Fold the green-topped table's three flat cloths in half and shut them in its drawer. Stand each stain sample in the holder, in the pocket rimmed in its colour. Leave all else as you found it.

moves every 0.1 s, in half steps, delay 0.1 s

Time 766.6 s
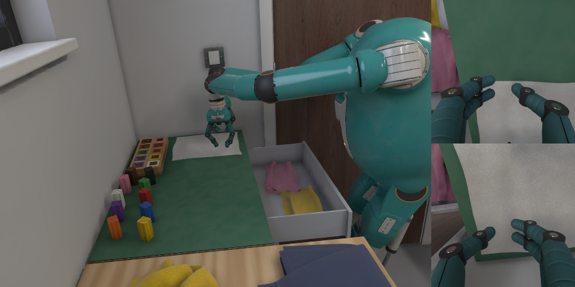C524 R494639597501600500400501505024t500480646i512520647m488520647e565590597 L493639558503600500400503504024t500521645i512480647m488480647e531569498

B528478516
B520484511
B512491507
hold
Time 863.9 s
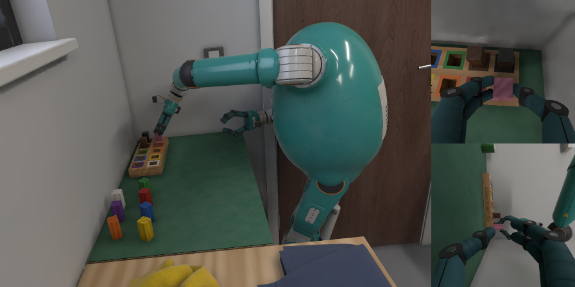C524 R498631590405498470502400501023t500480646i512519647m488520647e628636606 L426635597446584496495501600023t500520645i512480646m488480647e475562531

L500510500
L500512500
L500512500
L500510500
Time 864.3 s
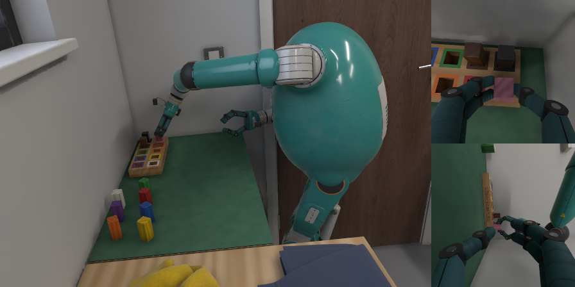C524 R498631590405498470502400501023t500480646i512519647m488520647e628636606 L426637597446584496495501600023t500521645i512481646m488481646e476564531

L500510500
L500512500
L500516500
L500500500
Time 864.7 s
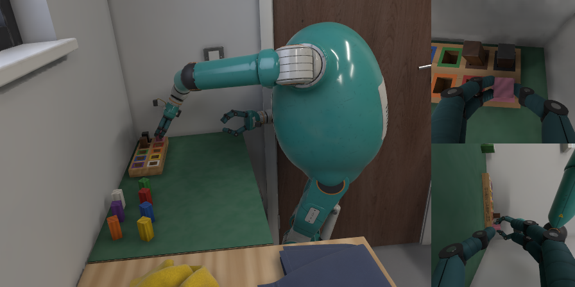C524 R498631590405498470502400501023t500480646i512519647m488520647e628636606 L426638597445584496495501600023t500521645i512481646m488481646e476565531

R498500501
hold
hold
Lt500488496i500509497m500509497
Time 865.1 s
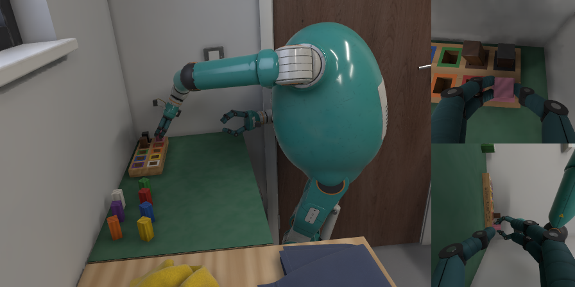C524 R497631590405498470502400501023t500480646i512519647m488520647e628636606 L426638597446584496495501600023t500521645i512481646m488481646e476565531

hold
Lt500493498i500505499m500505499
Lt500499500i500501500m500501500
Lt500501500i500499500m500499500
Lt500503500i500497500m500498500
Lt500503500i500496500m500496500
Lt500505500i500495500m500495500
Li500496500m500495500
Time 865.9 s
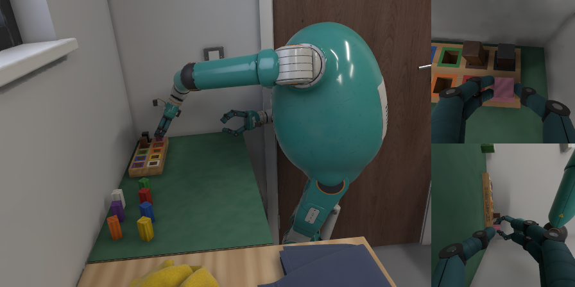C524 R497631590405498470502400501023t500480646i512519647m488520647e628636606 L426638597446584496495501600029t500524646i512478647m488479646e476565531

Lt500502500i500497500
hold
Lm500499500
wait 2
L500492500
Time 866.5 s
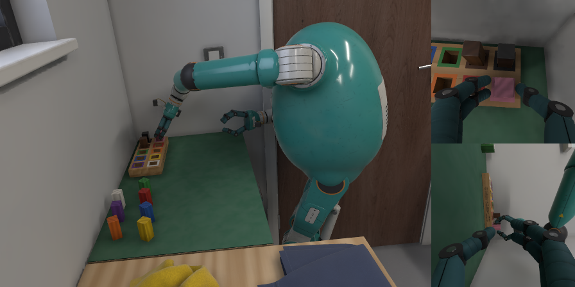C524 R498631590405498470502400501023t500480646i512519647m488520647e628636606 L426638597446584496495501600037t500528646i512474647m488474647e476565531

L500482500
L500468500
L501460497
L500460485
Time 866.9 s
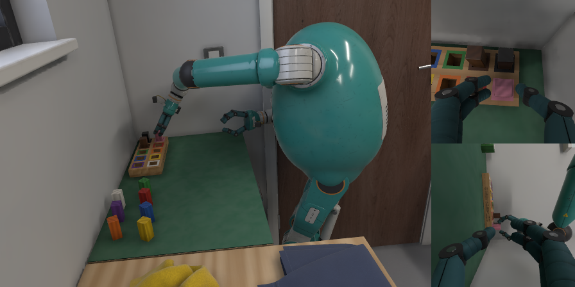C524 R498631590405498470502400501023t500480646i512519647m488520647e628636606 L426635597446584496495501600037t500528646i512474647m488473647e475562531

L502468469500502500500
L501480441500506500500
L502492417500508500500
L503500405502508499500
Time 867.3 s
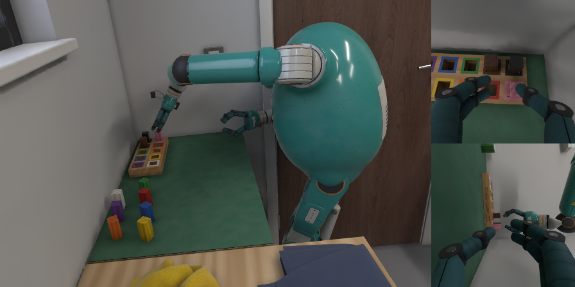C524 R498631590405498470502400501023t500480646i512519647m488520647e628636606 L427627588445584498498501600037t500528646i512474647m488473647e471557522

L505500404502508499500
L503502405499508498500
L503504405497508499500
L503502405500508500500
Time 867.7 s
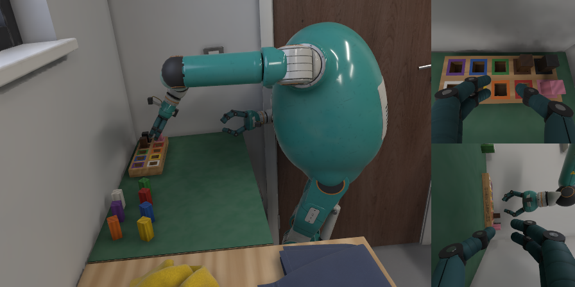C524 R498631590405498470502400501023t500480646i512519647m488520647e628636606 L427627570445584501503500600037t500528646i512474647m488473647e467553500

L505500404500508500500
L502500403499508498500
L503500405499508498500
L503502405500508500500e527480410
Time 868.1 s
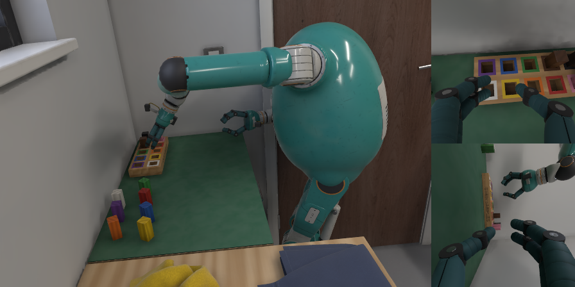C524 R498631590405498470502400501023t500480646i512519647m488520647e628636606 L428627547446584505510500599037t500528646i512474647m488473647e469550478

L503502405500508500500e532478412
L503500405500508500500e539480414
L505502404500508500500
L503500405500508500500
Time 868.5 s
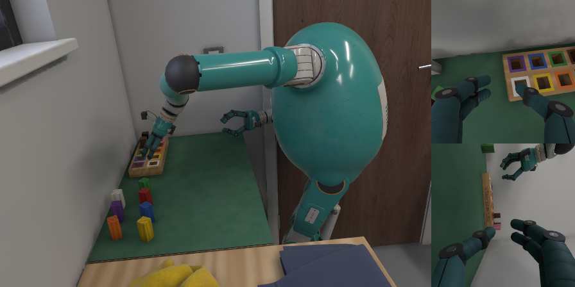C524 R498631590405498470502400501023t500480646i512519647m488520647e628636606 L429627530446584508515500599037t500528646i512474647m488473647e476546459

L503502405499508498500
L503500405499508498500
L503500405500508500500
L503502405500508500500
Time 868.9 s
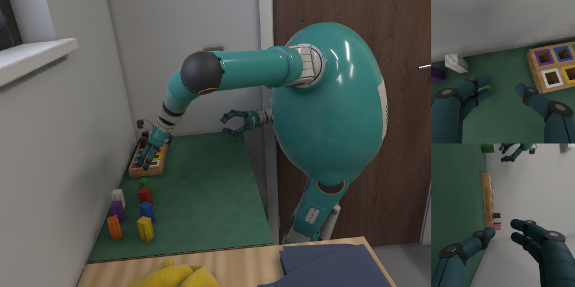C524 R498631590405498470502400501023t500480646i512519647m488520647e628636606 L430627507447584512522500598037t500528646i512474647m488473647e488542443

L504502407500508500500
L504506412500508500500
L503514425500506500500
L501532452
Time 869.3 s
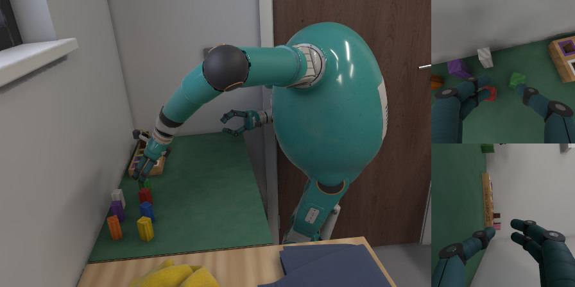C524 R498631590405498470502400501023t500480646i512519647m488520647e628636606 L432628488447584515528500596037t500528646i512473647m488473647e501538431

L500548478500502500500
L499548494
L500540500
L500528500
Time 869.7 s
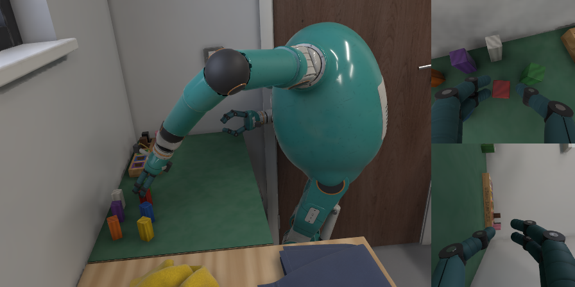C524 R497631590405498470502400501023t500480646i512519647m488520647e628636606 L432637483448584516529500596037t500528646i512473647m488473647e502540431

L500520500
hold
hold
hold
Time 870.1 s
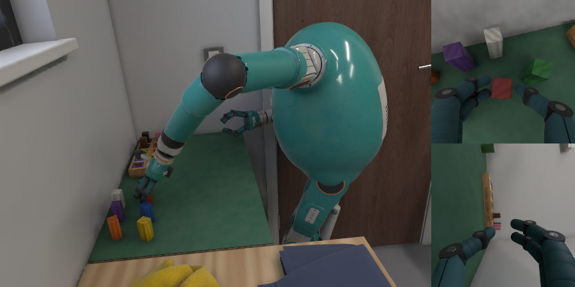C524 R498631590405498470502400501023t500480646i512519647m488520647e628636606 L432641483448584516529500596037t500528646i512473647m488473647e500543431

hold
L499498498500502500500t500495500i500504500m500504500
L501496497502504499500t500494500i500505500m500505500
L501498497t500494500i500505500m500505500
Lt500494500i500505500m500505500
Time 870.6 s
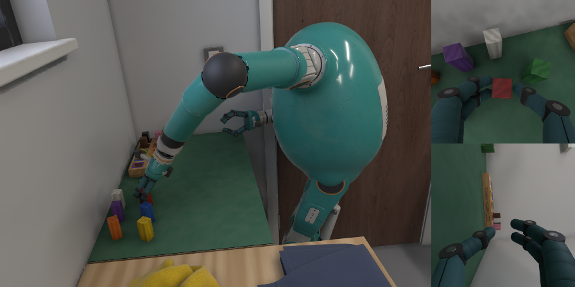C524 R497631590405498470502400501023t500480646i512519647m488520647e628636606 L432640483448584517531499595029t500523646i512477647m488477647e500542431

Lt500494500i500505500m500505500
L500500500t500498500i500501500m500501500
Lt500494497i500504498m500504498
Lt500489495i500508497m500508497
Lt500487494i500511496m500511496
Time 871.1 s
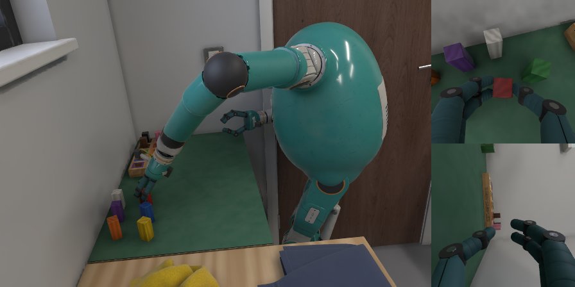C524 R498631590405498470502400501023t500480646i512519647m488520647e628636606 L432640483448584517531499595025t500521646i512479647m488478647e500542431

Lm500510497
Lt500488496m500511497
hold
L500498500
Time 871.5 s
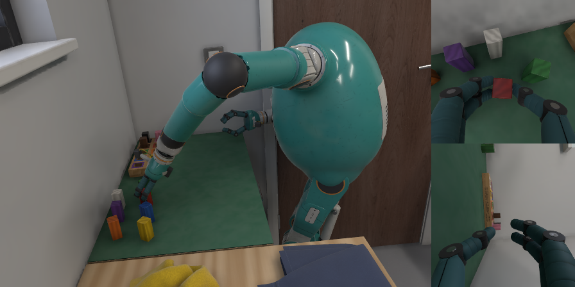C524 R498631590405498470502400501023t500480646i512519647m488520647e628636606 L432640483448584517531499595023t500519645i512479646m488479646e500542431

L500492500
L500482500
L500470500
L500458500
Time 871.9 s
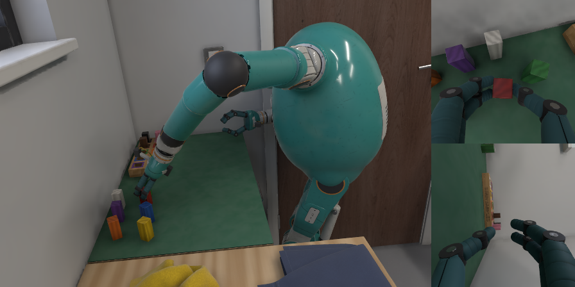C524 R497631590405498470502400501023t500480646i512519647m488520647e628636606 L432639483448584517531499595023t500520645i512480646m488479646e501541431

L500444500
L500436504
L499444524499498498500
L499458548499496498500
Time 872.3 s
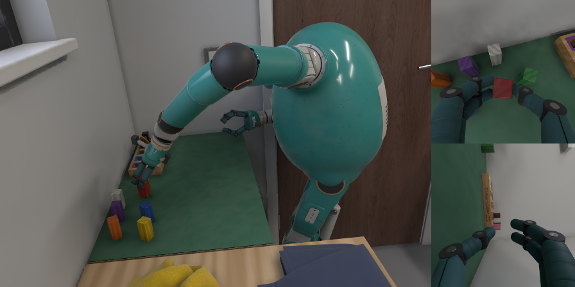C524 R498631590405498470502400501023t500480646i512519647m488520647e628636606 L432627483448584517531499595023t500520645i512480646m488479646e506537428

L496478573500494500500e458502529
L494492589500490500500e441506540
L496498597500490500500e430512556
L498508597499490498500
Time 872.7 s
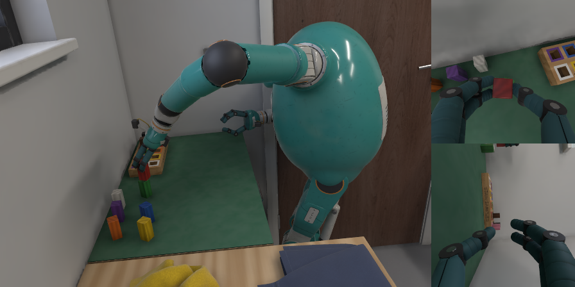C524 R497631590405498470502400501023t500480646i512519647m488520647e628636606 L431621497447584515526499596023t500520645i512480646m488479646e499537434

L493492596499490503500
L497500595500490500500
L498500597500490500500
L496500597501490502500e445514584
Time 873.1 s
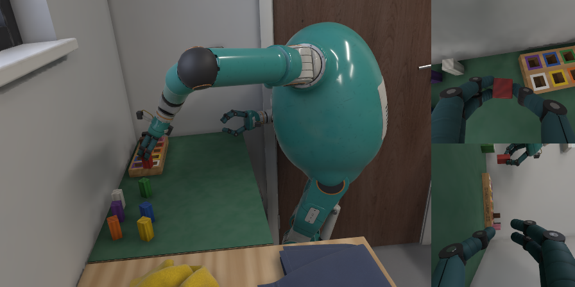C524 R498631590405498470502400501023t500480646i512519647m488520647e628636606 L430622517447584511519500598023t500520645i512480646m488479646e484541448

L496500599501490502500e449512591
L496500597500490500500e457514592
L497500595500490500500e464514594
L497500595500490500500
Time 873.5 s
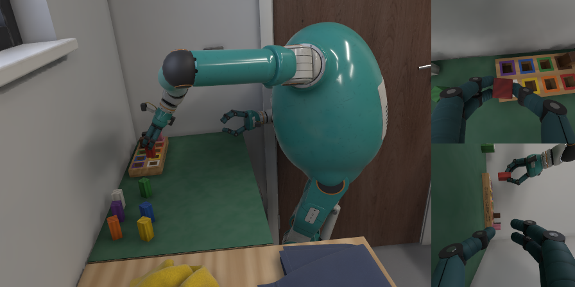C524 R497631590405498470502400501023t500480646i512519647m488520647e628636606 L429622538446584507512500599023t500520645i512480646m488479646e473544466

L498500597500492500500
L496500597500492500500
L495500596501490502500
L497500595501490502500
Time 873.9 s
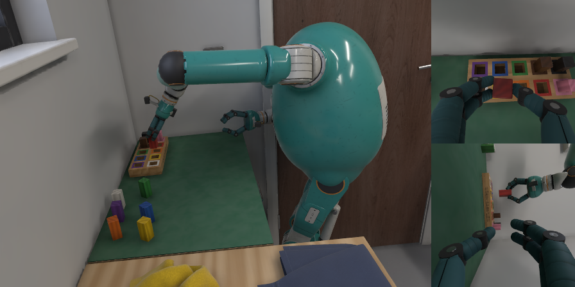C524 R498631590405498470502400501023t500480646i512519647m488520647e628636606 L428622559446584503505500600023t500520645i512480646m488479646e468548487

L498500592500490500500
L497502586500492500500
L498516566501494502500
L499530539501496502500
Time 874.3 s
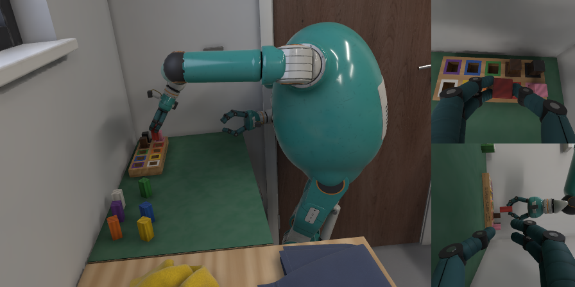C524 R498631590405498470502400501023t500480646i512519647m488520647e628636606 L427622578446584498497500600023t500520645i512480646m488479646e468551508

L499538518
L498536505
L500528500
L499518498
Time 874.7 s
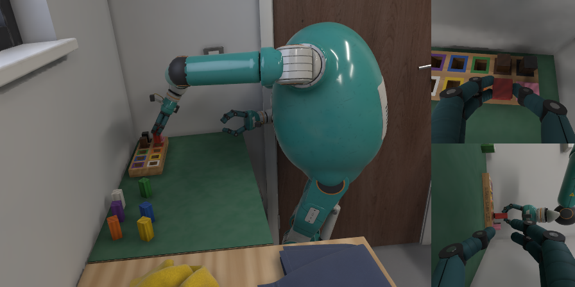C524 R498631590405498470502400501023t500480646i512519647m488520647e628636606 L427630584445584497495500600023t500520645i512480646m488479646e470557515

L500508500
hold
hold
hold
